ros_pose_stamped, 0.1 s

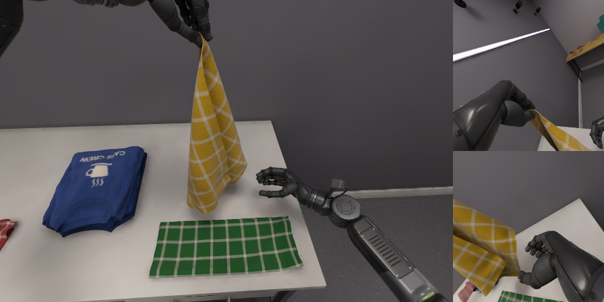R 439 -130 975, 3 98 -17, 100 -3 0, 44, tips 15 17 124, 21 76 125, 4 76 125, -13 77 122, -28 79 109. L 464 16 1376, 29 -47 -83, -45 70 -55, 0, tips 14 -37 125, 20 -51 126, 4 -48 126, -12 -47 122, -27 -49 109. Base. Head -3 45. Camera 73 -5 1485, 71 -4 -70, -5 -100 0
right_pose: {position: {x: 0.4392, y: -0.1302, z: 0.9754}, orientation: {x: -0.551, y: -0.533, z: -0.462, w: 0.446}}
right_gripper: {position: 0.0439}
right_thumb: {thumb_x: 0.0146, thumb_y: 0.0173, thumb_z: 0.1242}
right_index: {index_x: 0.0213, index_y: 0.0762, index_z: 0.1251}
right_middle: {middle_x: 0.0040, middle_y: 0.0764, middle_z: 0.1249}
right_ring: {ring_x: -0.0127, ring_y: 0.0770, ring_z: 0.1218}
right_little: {little_x: -0.0277, little_y: 0.0790, little_z: 0.1095}
left_pose: {position: {x: 0.4637, y: 0.0162, z: 1.3763}, orientation: {x: -0.267, y: 0.920, z: -0.276, w: 0.078}}
left_gripper: {position: 0.0000}
left_thumb: {thumb_x: 0.0136, thumb_y: -0.0369, thumb_z: 0.1254}
left_index: {index_x: 0.0201, index_y: -0.0514, index_z: 0.1259}
left_middle: {middle_x: 0.0045, middle_y: -0.0482, middle_z: 0.1262}
left_ring: {ring_x: -0.0125, ring_y: -0.0469, ring_z: 0.1218}
left_little: {little_x: -0.0273, little_y: -0.0487, little_z: 0.1090}
base: {forward: 0.0000, left: 0.0000, turn_left: 0.000}
head: {pan: -0.051, tilt: 0.780}

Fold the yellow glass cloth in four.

right_pose: {position: {x: 0.4392, y: -0.1304, z: 0.9754}, orientation: {x: -0.550, y: -0.533, z: -0.463, w: 0.446}}
right_gripper: {position: 0.0437}
right_thumb: {thumb_x: 0.0148, thumb_y: 0.0171, thumb_z: 0.1242}
right_index: {index_x: 0.0213, index_y: 0.0760, index_z: 0.1250}
right_middle: {middle_x: 0.0040, middle_y: 0.0765, middle_z: 0.1249}
right_ring: {ring_x: -0.0127, ring_y: 0.0771, ring_z: 0.1218}
right_little: {little_x: -0.0277, little_y: 0.0791, little_z: 0.1095}
left_pose: {position: {x: 0.4623, y: 0.0169, z: 1.3766}, orientation: {x: -0.214, y: 0.934, z: -0.278, w: 0.064}}
left_thumb: {thumb_x: 0.0172, thumb_y: -0.0602, thumb_z: 0.1168}
left_index: {index_x: 0.0196, index_y: -0.0396, index_z: 0.1217}
left_middle: {middle_x: 0.0048, middle_y: -0.0416, middle_z: 0.1228}
left_ring: {ring_x: -0.0125, ring_y: -0.0475, ring_z: 0.1218}
left_little: {little_x: -0.0272, little_y: -0.0487, little_z: 0.1090}
base: {forward: -0.0001, left: 0.0000, turn_left: 0.000}
